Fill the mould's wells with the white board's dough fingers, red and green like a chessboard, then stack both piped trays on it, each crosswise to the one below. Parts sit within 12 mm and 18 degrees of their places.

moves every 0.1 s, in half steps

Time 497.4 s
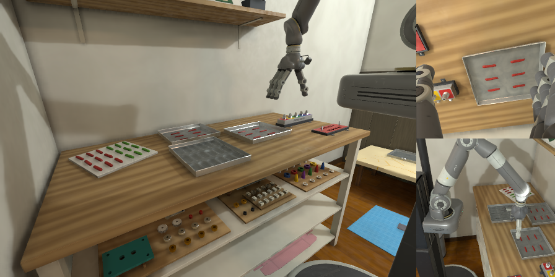C519 R594527483500600500404500472152t500408676i530590678m500590678r470590678e609393410

hold
Ri500503499r500503499
Ri500513494r500513494
Ri500520490r500520490
Ri500527483r500527483
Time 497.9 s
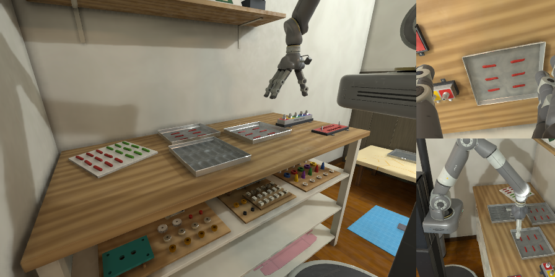C519 R594527483500600500404500472152t500408676i530602673m500590678r470602673e609393410

Ri500521485r500521485
Ri500514489r500514489
Ri500507494r500507494
hold
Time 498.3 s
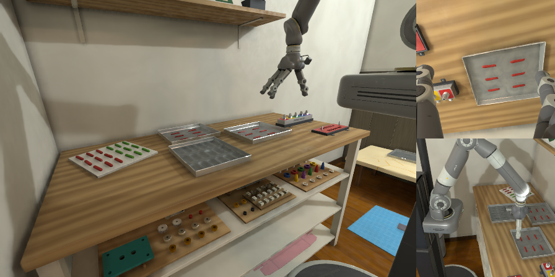C519 R594527483500600500404500472152t500407676i530624657m500590678r470624657e609393410

Rt500501500m500499500
R498500498500498500500t500509500m500491500
R495500495500496500500t500512500m500488500
R483500484500490500500t500511499m500489499
R467498471500480500500t500509499m500490499
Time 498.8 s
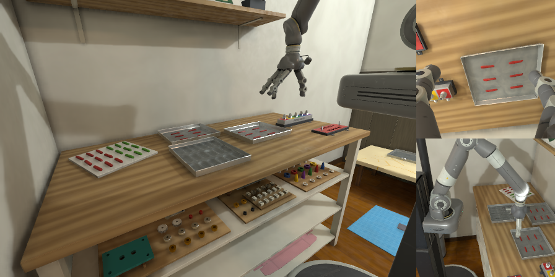C519 R592527482500600500405500468136t500419676i530625657m500578678r470625657e609392409

R447498455500466502500t500507500m500489500
R428498440500454502500t500507500m500488500
R418498429498448502500t500507500m500488500
R413498424498446502500t500507500m500488500
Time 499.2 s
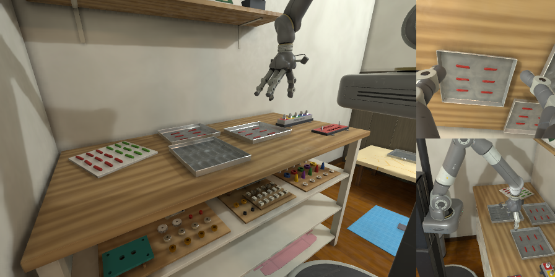C519 R580527471499600500418499443116t500426676i530625657m500566678r470625657e608390404

R411498424498444502500t500508500m500488500
R411496424498442502500t500508499m500488500
R409498424498442502500t500509500m500488497
R409498424498444502500t500509499m500488491
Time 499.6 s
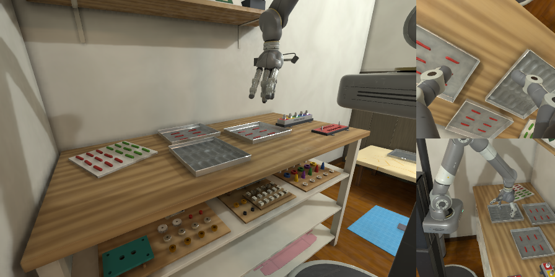C519 R558526452499600498454498411090t500436676i530625657m500549677r470625657e605389399

R412498426496446501500t500510500m500487485
R416498429496446501500t500510500m500488486e471506492
R428498440498454502500t500510500m500489491e473506493
R444498453498464502500t500511494m500490496e480506496
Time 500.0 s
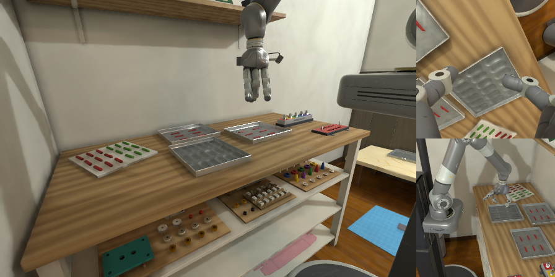C519 R540526437500600496493496400062t500447676i530625657m500532661r470625657e599390397

R463498469498478502500t500512489m500494499
R483500484498488502500t500512485m500496500
R493500495t500513487
Rt500510492
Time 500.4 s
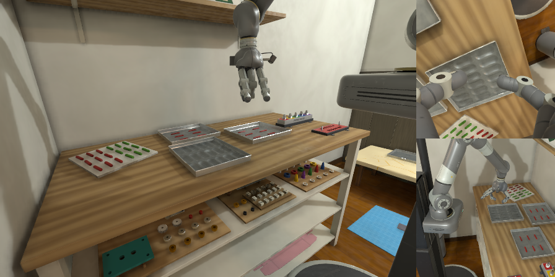C519 R534526432500600495505495400039t500463661i530625657m500526660r470625657e597391397

Rt500507497
Rt500505500
Rt500494503m500498499
Rt500503500m500499500
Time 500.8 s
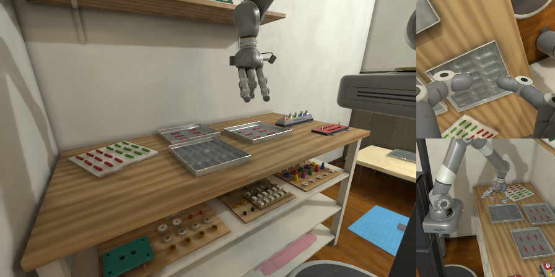C519 R534526432500600495504495400033t500469658i530625657m500525660r470625657e597391397

B500500502
Rm500501500 B500500506
B500500511
B500500517
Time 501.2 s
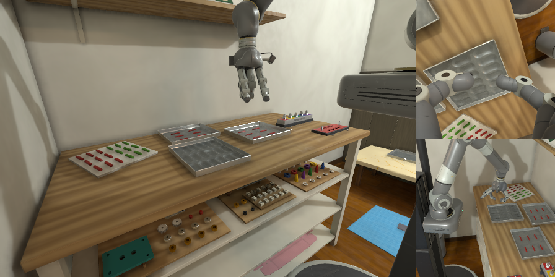C519 R533526431500600495506495400030t500472658i530625657m500525660r470625657e597391397

Rt500501500 B500500523
R500500498 B500500529
B500500534
B500500539
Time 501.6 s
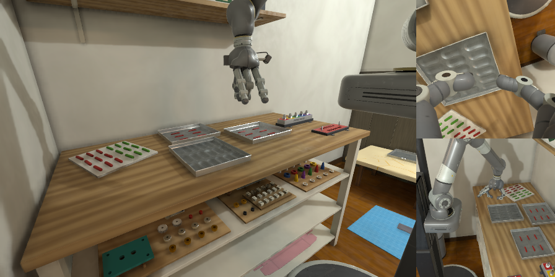C519 R527526422501600495514495401030t500472658i530625657m500525660r470625657e594391393

R498498500 B500500544
B500500549
R500500498 B500500554
B500500558
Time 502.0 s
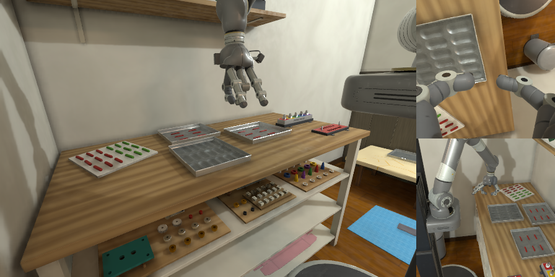C519 R518526405501600495529495404029t500473658i530625657m500525660r470625657e588391387

B500500562
B500500566
B500500569
B500500572
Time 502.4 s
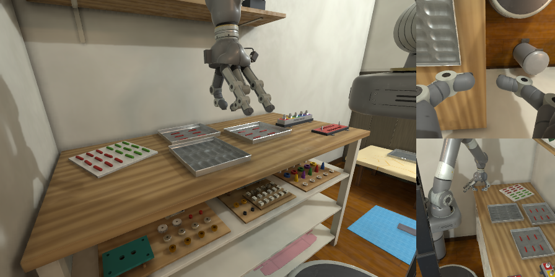C519 R511526381503600495547495412029t500473658i530625657m500525660r470625657e583391377

R500500500 B500500575
B500500578
B500500580
B500500582
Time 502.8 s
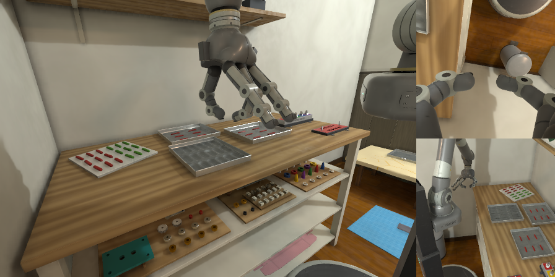C519 R509526351504600496567495426029t500473658i530625657m500525660r470625657e580391365

B500500583
R500500500500498500500 B500500583
B500500584
B500500585
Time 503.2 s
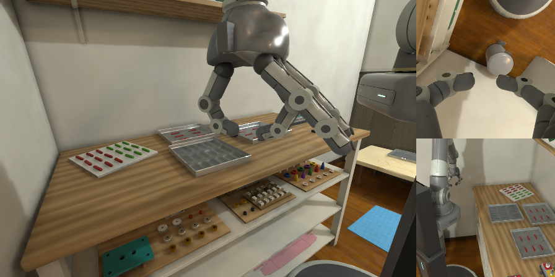C519 R514526320505600497584495446029t500473658i530625657m500525660r470625657e579391351

B500500585
B500500584
B500500583
B500500582
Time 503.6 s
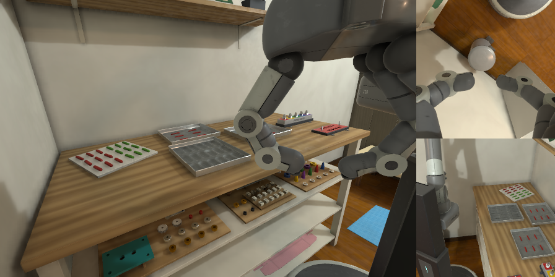C519 R527526290505600499595495469029t500473658i530625657m500525660r470625657e582391337

B500500580
B500500578
B500500575
B500500572
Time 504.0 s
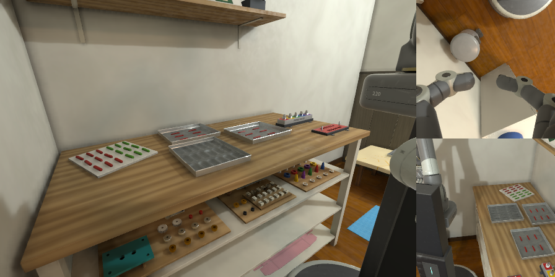C519 R546526267505600500600495493029t500473658i530625657m500525660r470625657e588391325

B500500569
B500500566
B500500563
B500500558
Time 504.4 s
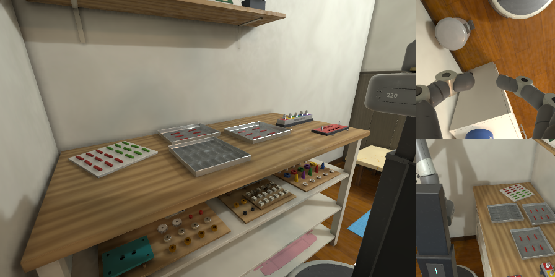C519 R566526251505600501599495513029t500473658i530625657m500525660r470625657e596391316

B500500554
B500500549
B500500544
B500500539
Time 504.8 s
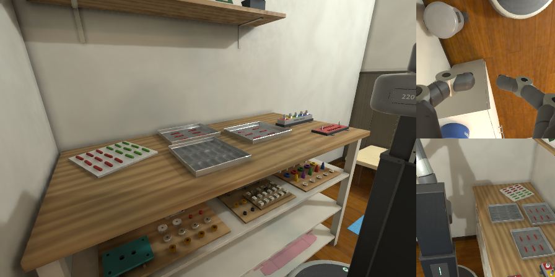C519 R583526242505600502596495528029t500473658i530625657m500525660r470625657e602391311

R498498502 B500500534
B500500529
R500500502500502500500 B500500523
B500500517
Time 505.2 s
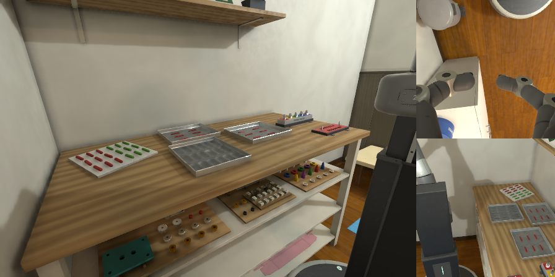C519 R593526238505600502593495536029t500473658i530625657m500525660r470625657e606391309

R498500500 B500500512
B500500507
B504500502
B517500500
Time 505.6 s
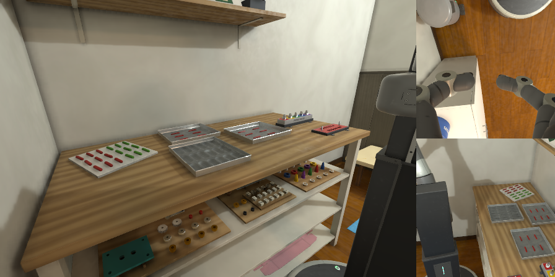C519 R596526236505600502592495538029t500473658i530625657m500525660r470625657e607391308

B533500499
B543500500
B544500500
B537500500
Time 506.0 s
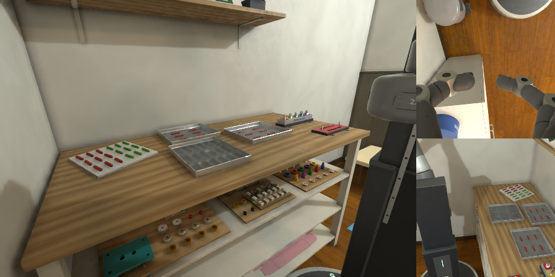C519 R582526226505600502592495538029t500473658i530625657m500525660r470625657e594391298

B523500500
B508500498
R503498505 B502500492
B503500483
